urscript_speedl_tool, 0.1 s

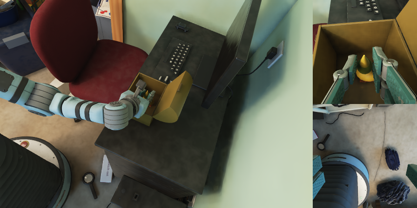R -268 725 -257, 0 100 0, -39 0 -92, 120. L 45 625 373, 39 62 68, 87 0 -50, 24. Camera 1411, 11 87 47, 99 -13 0

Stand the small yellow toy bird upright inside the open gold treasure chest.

speedl(in_tool([0.000, 0.000, 0.000, 0.00, 0.00, 0.00]), a=5) # right
rq_move(0) # right
speedl(in_tool([0.000, 0.000, 0.000, 0.00, 0.00, 0.00]), a=5) # left
rq_move(166) # left
